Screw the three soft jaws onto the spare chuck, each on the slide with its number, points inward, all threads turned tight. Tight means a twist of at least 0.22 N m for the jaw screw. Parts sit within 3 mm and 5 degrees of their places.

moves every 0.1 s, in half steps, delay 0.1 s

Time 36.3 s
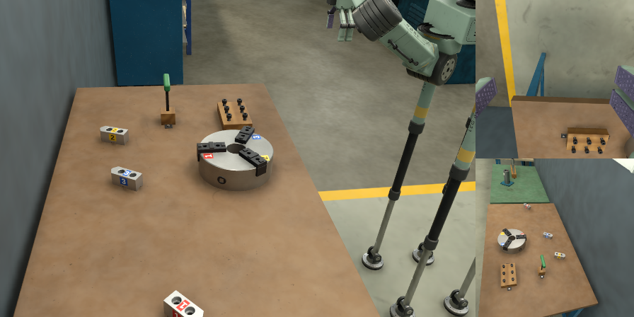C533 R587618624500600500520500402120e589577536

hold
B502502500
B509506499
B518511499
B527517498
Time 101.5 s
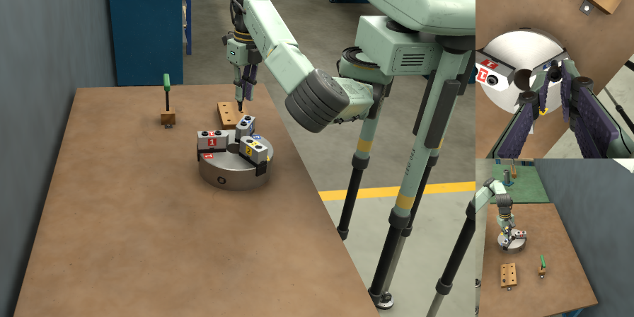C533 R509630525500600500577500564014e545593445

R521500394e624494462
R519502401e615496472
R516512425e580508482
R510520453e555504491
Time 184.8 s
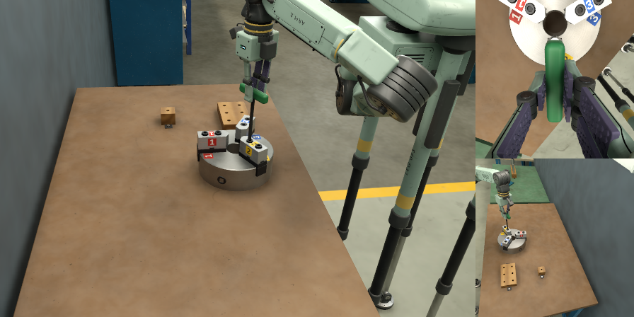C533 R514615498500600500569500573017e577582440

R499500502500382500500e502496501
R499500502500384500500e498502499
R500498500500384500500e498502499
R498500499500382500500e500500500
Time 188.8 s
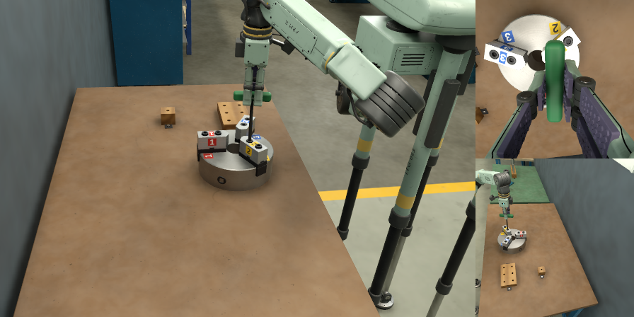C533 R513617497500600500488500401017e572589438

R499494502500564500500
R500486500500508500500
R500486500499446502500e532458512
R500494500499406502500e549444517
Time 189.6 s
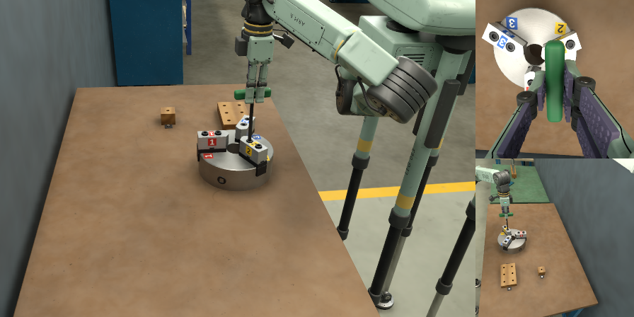C533 R513615497500600500535500406017e577583440

R502500501500382500500e502498501
R502500501500382500500e498502499
R502498501502382501500e501502498
R500498500502382501500e502498501
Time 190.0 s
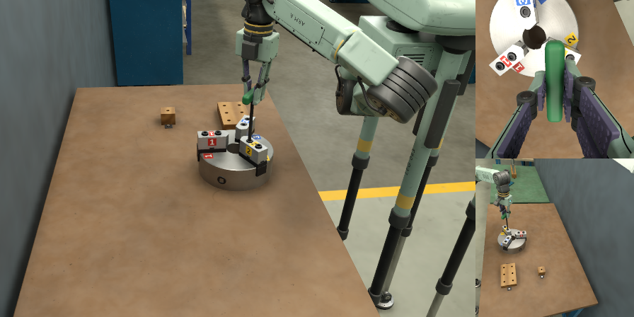C533 R514615497500600500594500465017e577583440

R500500500500384500500e498502499
R502500501500384500500e496502501
R501500502500382500500e500500500
R499500502500382500500e500498500
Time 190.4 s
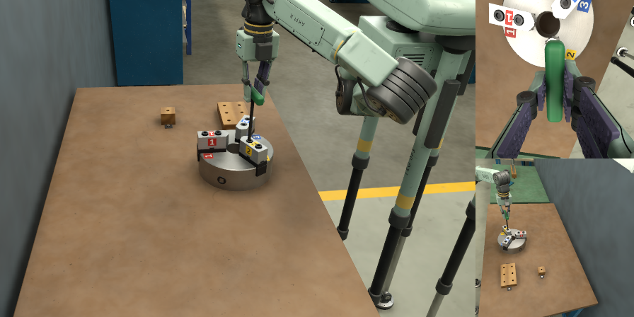C533 R514615498500600500589500547017e577583440

R499500502500384500500e498500499
R500498500500380500500e498502499
R500500500500382500500e502500501
R500500500500382500500e500500500
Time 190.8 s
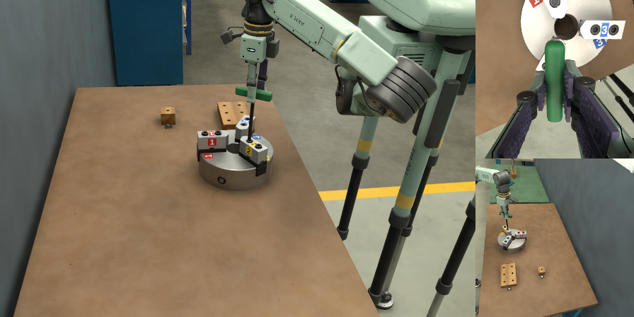C533 R514615498500600500525500597017e577582440

R498500501500380500500e496502499
R498498501500382500500e498500499
R500500500500382500500e498500499
R500498500500382500500e499502498
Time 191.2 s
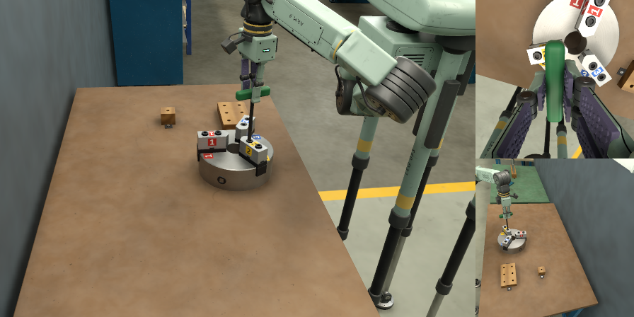C533 R513615498500600500443500582017e577583440

R500500500500382500500e500500500
R498500499500386500500e501498502
R498500499500412500500e502498501
R500500500500442500500e494506498
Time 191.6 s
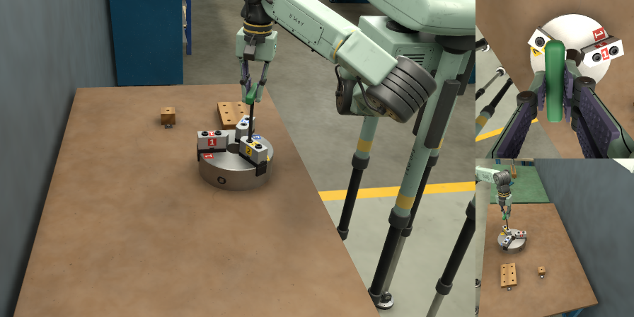C533 R513615498500600500401500515017e577582440

R500506500500472500500
R500512500
R500510500
hold
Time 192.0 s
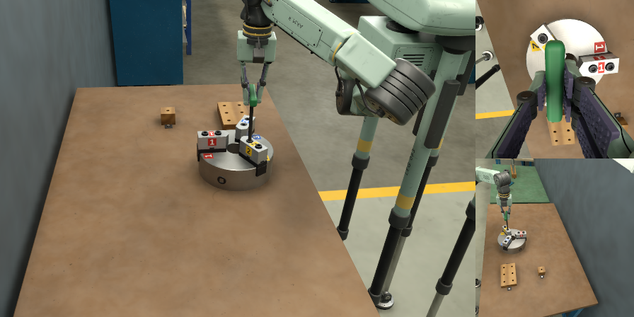C533 R513617498500600500400500497017e576583440

hold
R500500500500548500500
R500500500500598500500e470536487
R500502500500622500500e481522492
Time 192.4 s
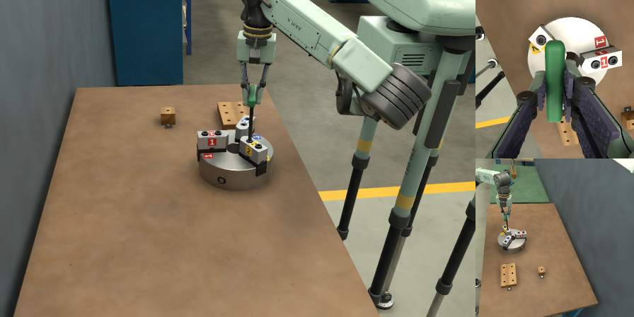C533 R513617498500600500402500519017e575585439

R502500501500624500500e497506497
R502500501499622502500e504500499
R500500500499624502500e506498500
R501500498500624500500e506498500
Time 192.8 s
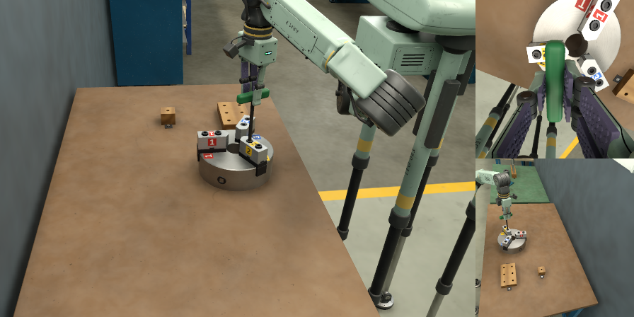C533 R514617498500600500453500588017e573588438

R501500498500622500500e502500499
R501500498500624500500e501502498
R501500498500626500500e504498499
R501500498499624502500e504500501
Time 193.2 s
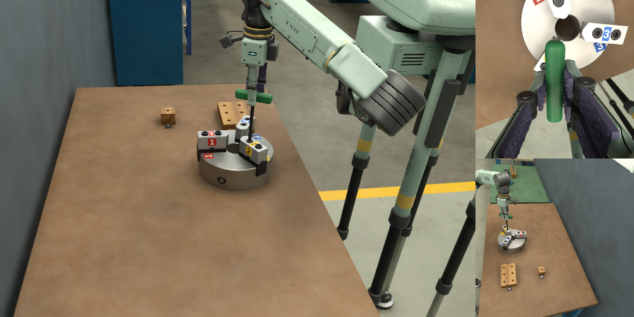C533 R514617498500600500538500593017e573588438

R498500499499622502500e500502500
R498500499500622500500e502498501
R498500499500624500500e502496501
R500500500500626500500e506496500
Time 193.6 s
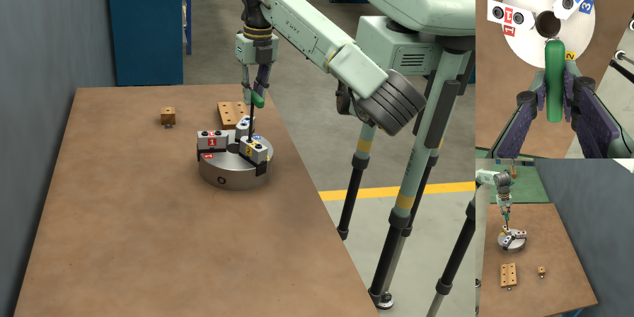C533 R514617497500600500596500529017e573588438

R498500499499622502500e502498501
R498500499500624500500e496504499
R498500499500622500500e500500500
R498500499500622500500e502500499
